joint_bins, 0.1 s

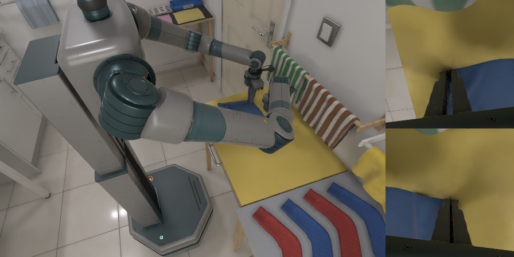R joints 56 7 -80 64 57 -80 58, 638 -2 773, 1 0 -100, -1 -100 0, 2. L joints 49 27 -67 76 54 -83 43, 639 198 773, 0 0 -100, -1 -100 0, 8. Torso joints 827. Base. Camera 132 -585 1641, 12 63 -77, 95 -30 -9

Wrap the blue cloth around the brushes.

129 130 128 133 129 126 127 1 129 130 128 132 129 126 127 15 128 128 128 128
